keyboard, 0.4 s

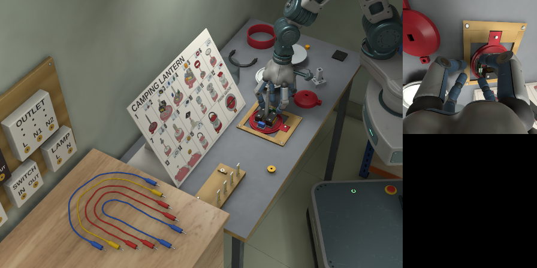R 206 1329 1388, -8 99 -15, -96 -12 -24, 44, tips 0 -22 157, 41 0 158, 0 41 159, -22 0 158. Base. Camera 1370, -2 73 68, 100 3 0

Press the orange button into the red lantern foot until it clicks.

> r18 x1 middle 0 1 0
